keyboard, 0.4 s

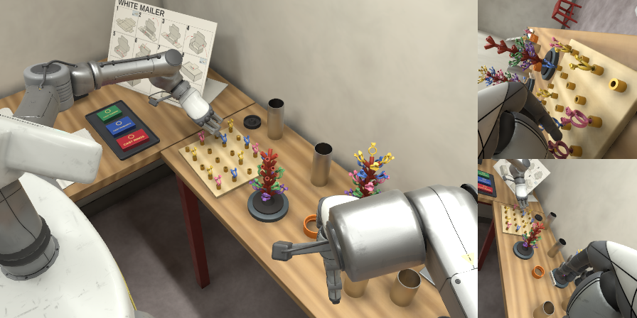R 112 571 364, 0 100 0, 10 0 99, 104, tips 9 -10 133, 25 112 135, 7 113 135, -11 113 131. L -104 915 1041, 49 85 19, -50 9 86, 13, tips 15 -30 134, 17 -72 135, 7 -47 80, -11 -43 71. Base. Camera 960, -2 71 71, 100 3 0

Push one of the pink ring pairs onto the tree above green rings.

L> f1 x7 thumb 1 -6 0 index 0 4 0
